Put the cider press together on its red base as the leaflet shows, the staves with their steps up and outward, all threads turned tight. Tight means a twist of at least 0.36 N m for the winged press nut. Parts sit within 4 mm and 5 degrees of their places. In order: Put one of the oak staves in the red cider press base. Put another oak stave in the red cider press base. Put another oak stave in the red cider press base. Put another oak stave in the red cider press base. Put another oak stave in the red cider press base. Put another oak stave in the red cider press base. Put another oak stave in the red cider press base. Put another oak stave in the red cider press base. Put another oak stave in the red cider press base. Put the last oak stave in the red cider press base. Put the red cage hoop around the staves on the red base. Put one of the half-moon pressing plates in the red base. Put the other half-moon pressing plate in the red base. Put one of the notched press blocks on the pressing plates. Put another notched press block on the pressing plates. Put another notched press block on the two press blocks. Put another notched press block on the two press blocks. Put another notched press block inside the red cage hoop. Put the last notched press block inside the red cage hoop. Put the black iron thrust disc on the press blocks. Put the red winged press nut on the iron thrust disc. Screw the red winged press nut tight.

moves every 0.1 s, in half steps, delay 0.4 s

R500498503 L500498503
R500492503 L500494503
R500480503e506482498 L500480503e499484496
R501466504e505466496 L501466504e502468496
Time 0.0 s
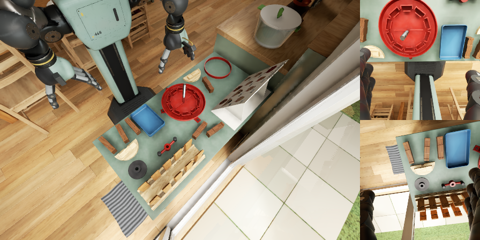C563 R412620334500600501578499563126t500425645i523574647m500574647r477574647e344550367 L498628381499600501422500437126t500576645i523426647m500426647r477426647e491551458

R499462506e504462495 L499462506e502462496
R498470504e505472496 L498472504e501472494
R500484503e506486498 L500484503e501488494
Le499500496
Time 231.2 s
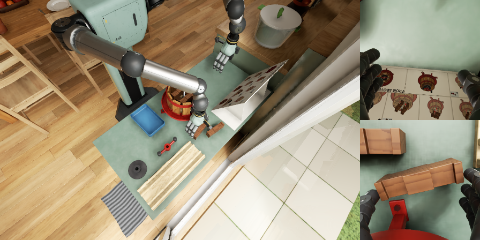C563 R530721350506600493424501435113t500434645i523565647m500564647r477564646e456622373 L569681435500600500570500572109t500564645i523438646m500438647r477438646e544587502

Rt500504501i500495500m500499500r500499500
Rt500510502i500492501m500497501r500497501
Rt500511502
Rt500510501i500493501m500497500r500496500
Rt500511501i500491501m500497500
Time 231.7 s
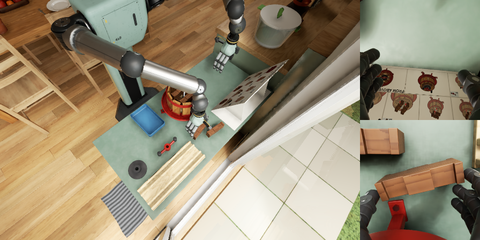C563 R530721349507600493424501435104t500432645i523566647m500553647r477553646e455622372 L569681435500600500570500572109t500564645i523438646m500438647r477438646e544587502

R496494501i500489502r500497500
R496474501500510500500t500511501i500485502m500496500r500496500
R496446501500524500500i500484502m500496500
R496412501502538499500
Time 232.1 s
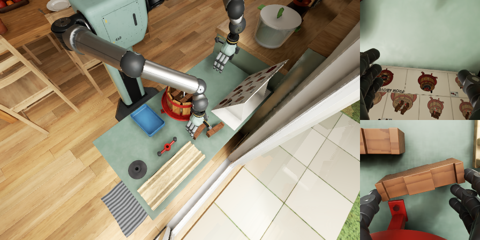C563 R530721349507600493424501435095t500438646i523565646m500550647r477550647e455622372 L569681435500600500570500572109t500564645i523438646m500438647r477438646e544587502

R495386503503550501500
R489376509502556503500
R484376520502560503500e507442533
R474382534501564502500e491422520
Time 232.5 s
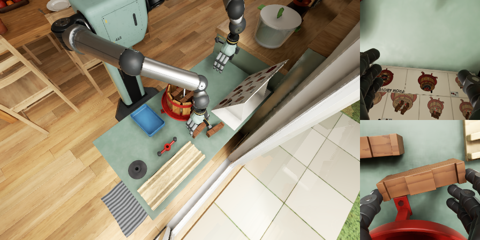C563 R530713349506600493417501445090t500439645i523565646m500547647r477546647e455619372 L570681435500600500570500572109t500564645i523438646m500438647r477438646e544587502

R464392547499566503500e478414514
R452404562498570501500e473410513
R445414574498574501500e467410515
R440434584498574501500e466422517
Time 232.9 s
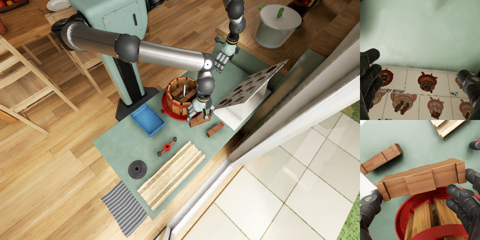C563 R529686352501600492401500486089t500439645i523565646m500546647r477546647e455606375 L570681435500600500570500572109t500564645i523438646m500438647r477438646e544587502

R437452591497576502500e467432519
R436488592497572502500e475454514
R440518584497566502500e485474507
R461540554498546501500e500500500
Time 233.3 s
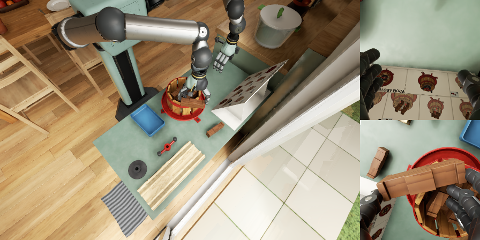C563 R519666366496600491408500539089t500439645i523565646m500546647r477546647e447585376 L569681435500600500570500572109t500564645i523438646m500438647r477438646e544587502

R484544523500524500500e513520494
R496530505501508502500
hold
R496498501
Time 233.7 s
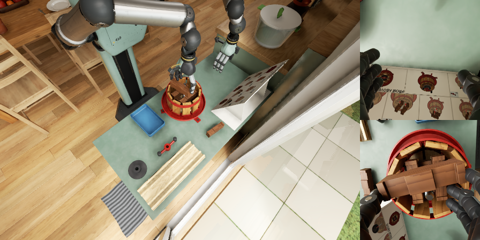C563 R506665384491599490439502579089t500439645i523565646m500546647r477546647e441573378 L569681435500600500570500572109t500564645i523438646m500438647r477438646e544587502

R494498502
R497502499
R501516497502500499500
R504530495503500498500
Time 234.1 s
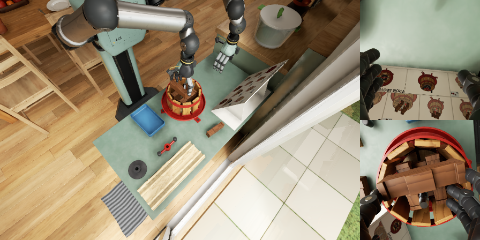C563 R506671386489599491444502583089t500439645i523565646m500546647r477546647e442575377 L570681435500600500570500572109t500564645i523438646m500438647r477438646e544587502

R502536496
R499532498
R498518501
R497504502
